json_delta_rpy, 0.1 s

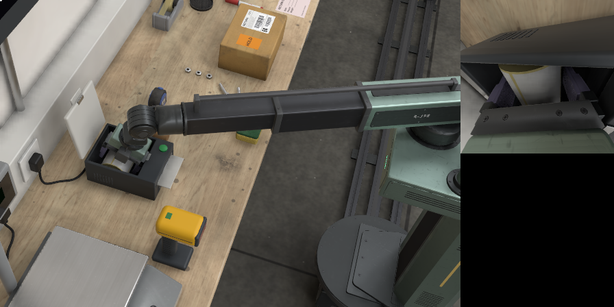R 826 376 944, 34 1 -94, -94 -1 -34, 85. Camera 374 1249 2213, 12 -61 -78, -95 -30 10

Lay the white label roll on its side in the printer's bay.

{"arm": {"position": {"x": -0.6, "y": 0.5, "z": 10.6}, "grip": 0.91}}
